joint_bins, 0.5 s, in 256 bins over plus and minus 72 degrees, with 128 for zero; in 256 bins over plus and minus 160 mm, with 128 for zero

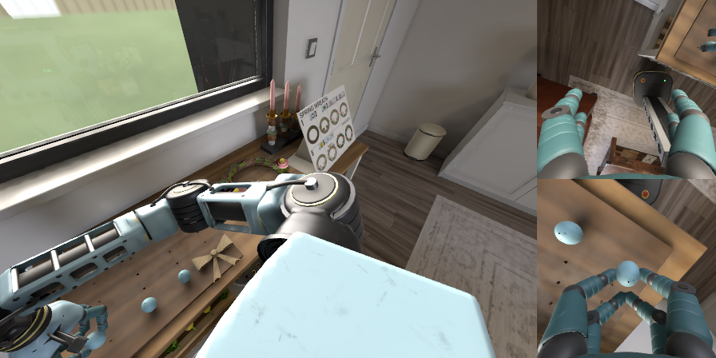R joints 65 6 -74 81 -117 98 151, 455 42 67, 0 0 -100, -16 99 0, 23, tips 18 -18 130, 19 22 131, -19 4 131, -19 -7 130. L joints 119 81 -92 126 -70 108 -41, 345 307 282, 0 0 -100, 0 -100 0, 112, tips 19 66 131, 19 -66 131, -19 -66 131, -19 66 131. Torso joints 700. Base. Head -67 45. Camera 85 -73 582, 27 -65 -71, -92 -39 0

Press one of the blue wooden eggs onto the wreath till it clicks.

130 128 129 129 130 130 128 20 128 128 128 128 128 128 128 128 128 128 128 128 128 128 128 128 128 128 128 255 128 128 128 128 128 128 128 128 128 128 128 128 128 128 128 128 128 128
